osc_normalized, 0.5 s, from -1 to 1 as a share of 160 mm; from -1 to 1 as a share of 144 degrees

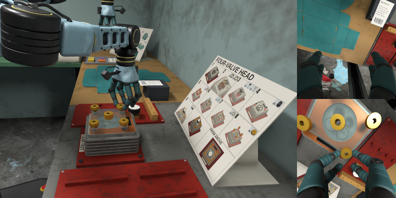R 420 -326 918, 0 0 -100, -36 93 0, 24, tips 19 -20 131, 19 20 131, -19 18 131, -19 -18 131. L 518 134 1090, 0 0 -100, 0 -100 0, 112, tips 19 66 131, 19 -66 131, -19 -66 131, -19 66 131. Base. Camera 155 -934 1213, 47 80 -38, 87 -48 7

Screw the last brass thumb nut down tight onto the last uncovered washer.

[0.000, 0.000, 0.000, 0.000, 0.000, 0.000, 0.53, 0.000, 0.000, 0.000, 0.000, 0.018, 0.001, 0.000, -0.033, 0.000, 0.000, 0.040, 0.000, 0.000, 0.000, 0.000, 0.000, 0.000, 0.000, -1.00, 0.000, 0.000, 0.000, 0.000, 0.000, 0.000, 0.000, 0.000, 0.000, 0.000, 0.000, 0.000, 0.000, 0.000, 0.000]
